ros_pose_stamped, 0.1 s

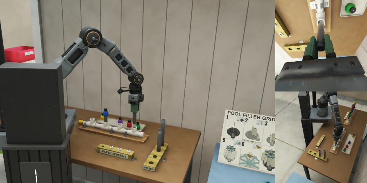R 233 -430 187, 0 -1 -100, 95 -32 0, 20. Base. Camera -1204 -368 774, 95 -5 -31, -4 -100 3
pose: {position: {x: 0.2331, y: -0.4303, z: 0.1874}, orientation: {x: 0.813, y: 0.582, z: -0.001, w: 0.002}}
gripper: {position: 0.0201}
base: {forward: 0.0000, left: 0.0000, turn_left: 0.000}

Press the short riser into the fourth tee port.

pose: {position: {x: 0.2319, y: -0.4309, z: 0.1699}, orientation: {x: 0.813, y: 0.582, z: -0.001, w: 0.002}}
gripper: {position: 0.0000}
